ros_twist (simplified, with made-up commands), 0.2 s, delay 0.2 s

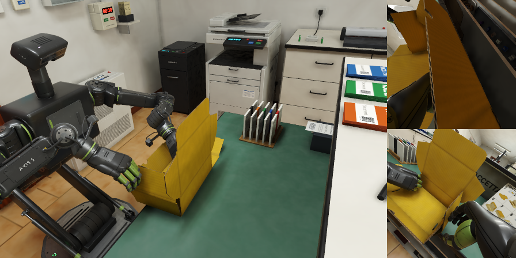R 496 -146 915, 9 17 -98, 96 23 13, 31, tips 15 24 125, 21 70 126, 4 70 125, -13 70 122, -28 73 109. L 592 106 826, 73 30 -61, -39 92 -2, 0, tips 15 -42 123, 21 -55 124, 3 -56 125, -13 -56 122, -28 -56 109. Base. Camera 966 -601 1460, -40 76 -52, 90 44 -5

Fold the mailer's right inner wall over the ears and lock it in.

right_twist: {linear: {x: -0.006, y: 0.001, z: -0.004}, angular: {x: -0.03, y: -0.09, z: -0.01}}
right_gripper: {position: 0.036}
right_thumb: {thumb_x: 0.000, thumb_y: -0.015, thumb_z: -0.002}
right_index: {index_x: -0.003, index_y: 0.020, index_z: 0.003}
right_middle: {middle_x: 0.000, middle_y: 0.012, middle_z: 0.000}
right_ring: {ring_x: 0.000, ring_y: 0.018, ring_z: 0.000}
right_little: {little_x: -0.001, little_y: 0.013, little_z: 0.000}
left_twist: {linear: {x: 0.000, y: 0.000, z: 0.000}, angular: {x: 0.00, y: 0.00, z: 0.00}}
left_gripper: {position: 0.000}
left_thumb: {thumb_x: 0.000, thumb_y: 0.000, thumb_z: 0.000}
left_index: {index_x: 0.000, index_y: 0.000, index_z: 0.000}
left_middle: {middle_x: 0.000, middle_y: 0.000, middle_z: 0.000}
left_ring: {ring_x: 0.000, ring_y: 0.000, ring_z: 0.000}
left_little: {little_x: 0.000, little_y: 0.000, little_z: 0.000}
cmd_vel: {linear: {x: 0.000, y: 0.000}, angular: {z: 0.00}}
